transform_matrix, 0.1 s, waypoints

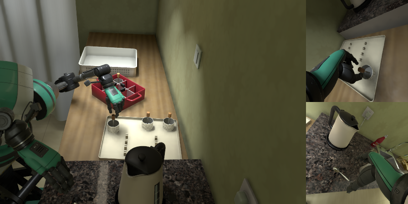R 500 -238 310, 0 0 -100, 100 0 0, 96, tips 15 -12 123, 21 106 124, 4 106 125, -13 107 122, -28 104 102. L 439 347 115, 1 1 -100, -87 49 0, 18, tips 15 -23 125, 15 -70 125, 6 -43 74, -10 -40 66, -21 -39 60. Base. Camera 880 -678 960, -19 80 -56, 96 28 8
right matrix: 0.001 1.000 -0.004 0.500 1.000 -0.001 -0.003 -0.238 -0.003 -0.004 -1.000 0.310; gripper: 0.096; thumb: 0.015 -0.012 0.123; index: 0.021 0.106 0.124; middle: 0.004 0.106 0.125; ring: -0.013 0.107 0.122; little: -0.028 0.104 0.102
left matrix: -0.492 -0.870 0.009 0.439 -0.870 0.492 0.008 0.347 -0.011 -0.004 -1.000 0.115; gripper: 0.018; thumb: 0.015 -0.023 0.125; index: 0.015 -0.070 0.125; middle: 0.006 -0.043 0.074; ring: -0.010 -0.040 0.066; little: -0.021 -0.039 0.060
base: 0.000 0.000 0.000

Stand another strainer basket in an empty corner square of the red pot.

right matrix: 0.000 1.000 -0.001 0.500 1.000 0.000 0.000 -0.238 0.000 -0.001 -1.000 0.310
left matrix: -0.493 -0.870 0.010 0.440 -0.870 0.493 0.009 0.347 -0.013 -0.004 -1.000 0.100; gripper: 0.009; thumb: 0.015 -0.031 0.125; index: 0.015 -0.064 0.126
